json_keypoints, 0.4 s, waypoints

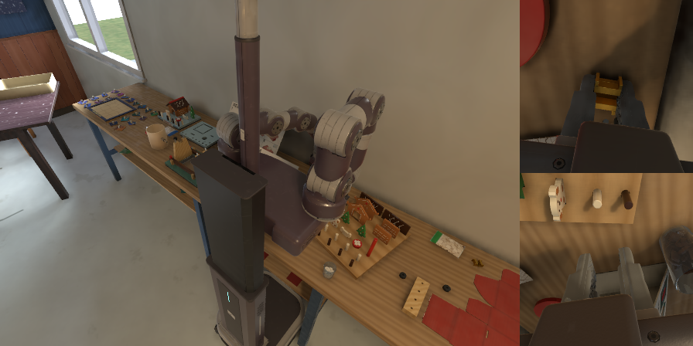R 258 -133 166, 1 20 -98, -100 0 -1, 25. L 568 100 17, 0 0 -100, 99 -16 1, 23. Base. Camera -478 -413 993, 56 50 -65, 67 -74 0
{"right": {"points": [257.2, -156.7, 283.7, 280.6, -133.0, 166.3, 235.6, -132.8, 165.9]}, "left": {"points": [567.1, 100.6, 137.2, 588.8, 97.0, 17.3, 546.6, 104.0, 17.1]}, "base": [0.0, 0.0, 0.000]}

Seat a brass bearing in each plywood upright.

{"right": {"points": [256.9, -156.8, 283.8, 280.4, -133.0, 166.4, 235.4, -132.8, 166.0]}, "left": {"points": [539.8, 127.4, 274.2, 549.7, 125.5, 154.2, 529.7, 128.8, 154.2]}, "base": [0.0, -0.1, 0.000]}
